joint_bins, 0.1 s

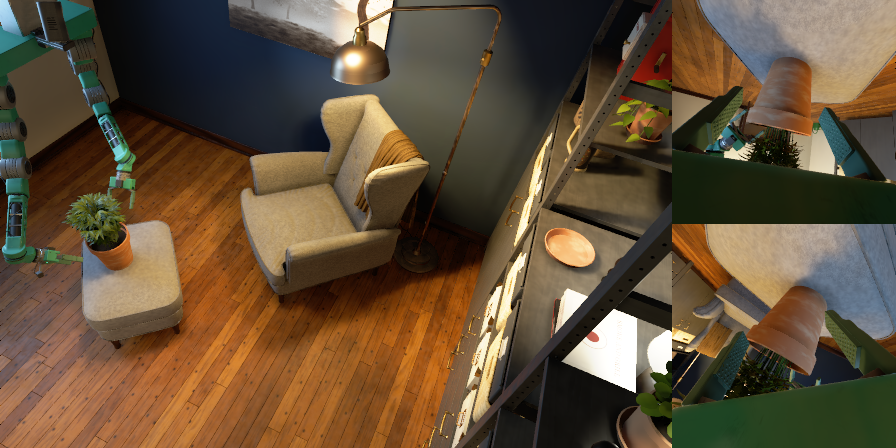R joints 54 9 18 41 80 -106 -138, 381 -467 570, 46 60 -65, -79 -5 -61, 104. L joints -32 -36 55 51 55 -48 -54, 337 -99 587, 22 -67 -71, 95 30 2, 104. Torso joints 212. Base. Camera 1866 -1280 2413, -20 64 -74, 91 40 10

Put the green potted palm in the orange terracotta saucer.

128 128 128 128 128 128 128 255 128 128 128 128 128 128 128 255 128 128 128 128
